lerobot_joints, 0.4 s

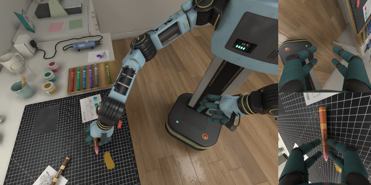R joints 57 38 -54 63 37 -74 -114, 659 -384 801, 39 -28 -88, -60 64 -47, 15, tips 19 -17 129, 19 14 130, -19 15 129, -19 -15 129. L joints 32 15 -45 123 -125 99 -18, 348 -51 887, -1 -53 -85, 1 -85 53, 40, tips 19 28 131, 19 -28 131, -19 -28 131, -19 28 131. Torso joints 630. Camera 691 -136 1378, -47 -32 -82, -54 84 -2
{"right_j1.pos": 57.1, "right_j2.pos": 37.7, "right_j3.pos": -53.5, "right_j4.pos": 63.0, "right_j5.pos": 37.3, "right_j6.pos": -73.6, "right_j7.pos": -114.3, "right_grip.pos": 13, "right_thumb_x.pos": 18.7, "right_thumb_y.pos": -16.6, "right_thumb_z.pos": 129.0, "right_index_x.pos": 18.6, "right_index_y.pos": 14.2, "right_index_z.pos": 129.6, "right_middle_x.pos": -18.6, "right_middle_y.pos": 15.1, "right_middle_z.pos": 129.2, "right_ring_x.pos": -18.6, "right_ring_y.pos": -15.2, "right_ring_z.pos": 129.4, "left_j1.pos": 31.5, "left_j2.pos": 14.8, "left_j3.pos": -44.7, "left_j4.pos": 122.9, "left_j5.pos": -124.7, "left_j6.pos": 99.2, "left_j7.pos": -17.9, "left_grip.pos": 36, "left_thumb_x.pos": 18.6, "left_thumb_y.pos": 27.8, "left_thumb_z.pos": 130.6, "left_index_x.pos": 18.6, "left_index_y.pos": -28.1, "left_index_z.pos": 130.9, "left_middle_x.pos": -18.6, "left_middle_y.pos": -27.9, "left_middle_z.pos": 130.8, "left_ring_x.pos": -18.6, "left_ring_y.pos": 28.1, "left_ring_z.pos": 131.0, "t1.pos": 630.1}

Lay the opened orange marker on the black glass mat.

{"right_j1.pos": 54.7, "right_j2.pos": 49.2, "right_j3.pos": -49.9, "right_j4.pos": 89.3, "right_j5.pos": 41.4, "right_j6.pos": -88.5, "right_j7.pos": -106.5, "right_grip.pos": 34, "right_thumb_x.pos": 18.7, "right_thumb_y.pos": -27.5, "right_thumb_z.pos": 130.2, "right_index_x.pos": 18.6, "right_index_y.pos": 27.8, "right_index_z.pos": 130.9, "right_middle_x.pos": -18.6, "right_middle_y.pos": 27.5, "right_middle_z.pos": 130.4, "right_ring_x.pos": -18.6, "right_ring_y.pos": -26.7, "right_ring_z.pos": 130.4, "left_j1.pos": 31.5, "left_j2.pos": 14.8, "left_j3.pos": -44.7, "left_j4.pos": 122.9, "left_j5.pos": -124.7, "left_j6.pos": 99.2, "left_j7.pos": -17.9, "left_grip.pos": 36, "left_thumb_x.pos": 18.6, "left_thumb_y.pos": 27.9, "left_thumb_z.pos": 130.5, "left_index_x.pos": 18.6, "left_index_y.pos": -28.1, "left_index_z.pos": 130.8, "left_middle_x.pos": -18.6, "left_middle_y.pos": -28.0, "left_middle_z.pos": 130.8, "left_ring_x.pos": -18.6, "left_ring_y.pos": 28.2, "left_ring_z.pos": 131.0, "t1.pos": 630.1}
